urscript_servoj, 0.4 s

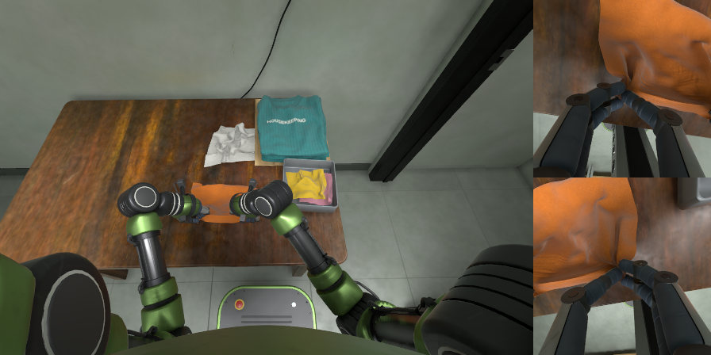R joints -38 -6 118 24 -76 136, 382 64 115, 13 4 -99, -15 -99 -6, 0, tips 0 -8 145, 12 4 146, -12 4 147. L joints 18 -15 127 46 -105 95, 381 224 116, 14 -4 -99, 16 -98 6, 0, tips 0 8 145, 12 -5 146, -12 -4 147. Torso joints 621. Base. Head 0 60. Camera 98 1 859, 50 0 -87, 0 -100 0
servoj([-0.6680, -0.0965, 2.0611, 0.4255, -1.3207, 2.3783]) # right
rq_move(255) # right
set_thumb([0.000, -0.008, 0.145]) # right
set_index([0.012, 0.004, 0.146]) # right
set_middle([-0.012, 0.004, 0.147]) # right
servoj([0.3067, -0.2686, 2.2187, 0.8068, -1.8372, 1.6502]) # left
rq_move(255) # left
set_thumb([0.000, 0.008, 0.145]) # left
set_index([0.012, -0.005, 0.146]) # left
set_middle([-0.012, -0.004, 0.147]) # left
set_torso([0.621])
set_base([0.000, 0.000, 0.0000])
set_head([-0.0007, 1.0493])

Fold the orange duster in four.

servoj([-0.6914, -0.1039, 2.1957, 0.3292, -1.3371, 2.4894]) # right
set_thumb([0.000, 0.002, 0.140]) # right
set_index([0.012, -0.004, 0.143]) # right
set_middle([-0.012, -0.004, 0.143]) # right
servoj([0.3146, -0.2663, 2.3433, 0.8511, -1.8300, 1.7611]) # left
set_thumb([0.000, -0.003, 0.140]) # left
set_index([0.012, 0.003, 0.143]) # left
set_middle([-0.012, 0.005, 0.143]) # left
set_head([0.0020, 1.0492])
